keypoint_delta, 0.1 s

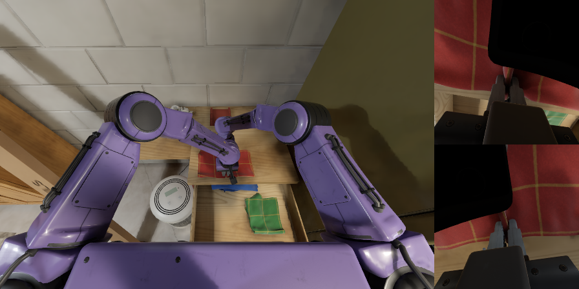R 36 665 418, 0 100 -5, -100 -1 -5, 10. L 43 665 306, 0 100 5, 100 0 4, 11. Base. Head 0 54. Camera 1530, 0 81 58, 100 0 0

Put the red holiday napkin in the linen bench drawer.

R500499501495500498505500499 L500497500495500500505500500 B500500500 E500499
